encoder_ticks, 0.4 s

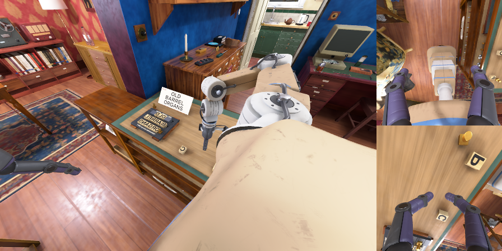R joints 92 92 -109 136 -77 -14 22, 190 -445 88, 1 0 -100, -35 94 -1, 24, tips 0 -20 146, 0 20 147. L joints 132 -6 -102 83 -79 43 -91, 345 30 339, 0 0 -100, 0 -100 0, 126, tips 0 75 146, 0 -74 147. Torso joints 539. Base. Head -58 45. Camera 60 -72 610, 37 -60 -71, -85 -53 0
3093,3090,804,3596,1175,1890,2301,24,0,-20,146,0,20,147,3549,1985,883,2995,1154,2534,1008,126,0,75,146,0,-74,147,539,0,0,2048,1387,2561

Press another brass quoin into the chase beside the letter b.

3084,3119,804,3613,1176,1884,2275,24,0,-20,146,0,20,147,3549,1985,882,2995,1154,2533,1008,126,0,75,146,0,-74,147,539,0,0,2048,1387,2561
